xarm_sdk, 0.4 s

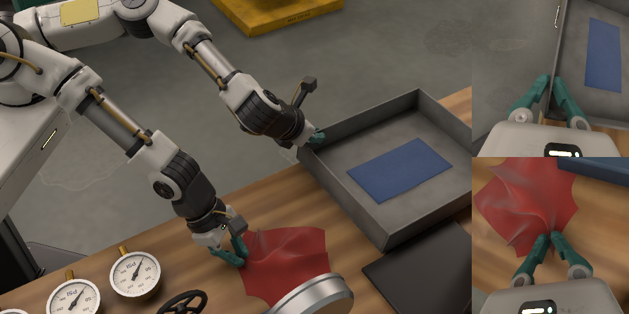R 596 -52 17, 57 -12 -82, -20 -98 0, 2. L 681 247 51, 52 53 -67, 71 -70 0, 3. Camera 710 -485 757, -18 65 -73, 96 26 0
right.set_servo_cartesian([595.9, -52.4, 17.2, 179.7, -35.4, -11.1])
right.set_gripper_position(29)
left.set_servo_cartesian([680.5, 247.1, 51.2, -179.8, -48.0, 45.2])
left.set_gripper_position(40)

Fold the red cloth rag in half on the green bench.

right.set_servo_cartesian([585.1, -45.1, 16.1, 180.3, -35.0, -11.0])
right.set_gripper_position(0)
left.set_servo_cartesian([679.9, 248.0, 51.1, -180.0, -47.9, 45.4])
left.set_gripper_position(0)
